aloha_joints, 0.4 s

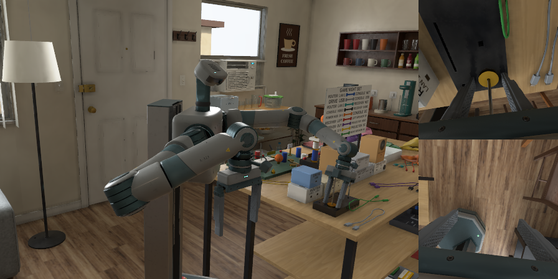R joints 113 104 -84 131 105 -115 68, 283 -544 234, 0 0 -100, -63 -78 0, 128. L joints 95 28 -110 79 -65 71 -86, 651 127 49, -19 -22 -96, 76 -65 0, 56. Torso joints 655. Base. Camera 376 -1464 712, -19 95 -24, 98 20 3
[1.651, 0.486, -1.919, 1.386, -1.129, 1.243, -1.505, 0.44, 1.966, 1.819, -1.463, 2.282, 1.825, -2.001, 1.192, 1.00, 0.655, 0.000, 0.000, 0.000]

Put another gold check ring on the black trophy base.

[1.720, 0.497, -1.892, 1.403, -1.092, 1.309, -1.485, 0.44, 1.966, 1.820, -1.463, 2.282, 1.825, -2.001, 1.192, 1.00, 0.655, 0.000, 0.000, 0.000]
